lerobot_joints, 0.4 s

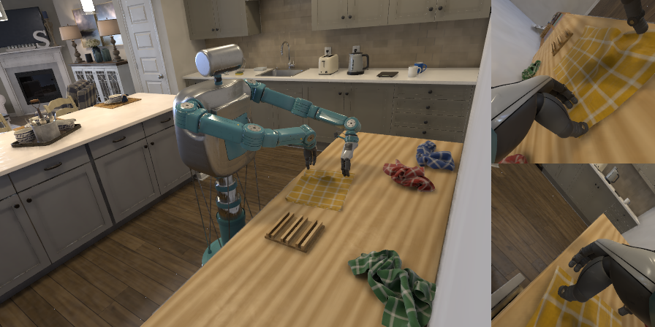R joints 76 -12 -93 54 94 -52 -39, 430 176 898, 1 -7 -100, -13 99 -7, 43, tips 15 18 124, 21 76 125, 4 76 125. L joints 72 18 -63 28 100 -69 -87, 614 196 889, 8 1 -100, -13 99 0, 43, tips 15 -18 124, 21 -76 126, 4 -76 125. Torso joints 355. Base. Camera 1045 -1141 1616, -56 71 -43, 81 57 -11
{"right_j1.pos": 76.0, "right_j2.pos": -11.5, "right_j3.pos": -93.0, "right_j4.pos": 53.8, "right_j5.pos": 94.1, "right_j6.pos": -52.3, "right_j7.pos": -38.9, "right_grip.pos": 45, "right_thumb_x.pos": 15.2, "right_thumb_y.pos": 17.8, "right_thumb_z.pos": 124.0, "right_index_x.pos": 21.0, "right_index_y.pos": 76.0, "right_index_z.pos": 125.4, "right_middle_x.pos": 4.3, "right_middle_y.pos": 75.8, "right_middle_z.pos": 125.2, "left_j1.pos": 71.8, "left_j2.pos": 18.2, "left_j3.pos": -63.2, "left_j4.pos": 28.4, "left_j5.pos": 100.4, "left_j6.pos": -68.7, "left_j7.pos": -87.4, "left_grip.pos": 45, "left_thumb_x.pos": 15.4, "left_thumb_y.pos": -17.9, "left_thumb_z.pos": 124.5, "left_index_x.pos": 21.1, "left_index_y.pos": -76.0, "left_index_z.pos": 125.6, "left_middle_x.pos": 4.3, "left_middle_y.pos": -75.5, "left_middle_z.pos": 125.4, "t1.pos": 354.9, "forward.pos": 0.0, "left.pos": 0.0, "turn_left.pos": 0.0}

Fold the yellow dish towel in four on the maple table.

{"right_j1.pos": 76.1, "right_j2.pos": -12.3, "right_j3.pos": -92.7, "right_j4.pos": 52.9, "right_j5.pos": 94.2, "right_j6.pos": -52.6, "right_j7.pos": -39.1, "right_grip.pos": 45, "right_thumb_x.pos": 15.3, "right_thumb_y.pos": 17.9, "right_thumb_z.pos": 124.7, "right_index_x.pos": 20.9, "right_index_y.pos": 76.1, "right_index_z.pos": 125.1, "right_middle_x.pos": 3.8, "right_middle_y.pos": 76.2, "right_middle_z.pos": 125.6, "left_j1.pos": 71.2, "left_j2.pos": 20.4, "left_j3.pos": -63.0, "left_j4.pos": 31.9, "left_j5.pos": 100.3, "left_j6.pos": -68.9, "left_j7.pos": -86.1, "left_grip.pos": 45, "left_thumb_x.pos": 15.5, "left_thumb_y.pos": -17.9, "left_thumb_z.pos": 124.5, "left_index_x.pos": 21.1, "left_index_y.pos": -76.5, "left_index_z.pos": 125.7, "left_middle_x.pos": 3.9, "left_middle_y.pos": -74.7, "left_middle_z.pos": 126.1, "t1.pos": 355.0, "forward.pos": 0.0, "left.pos": 0.0, "turn_left.pos": 0.0}
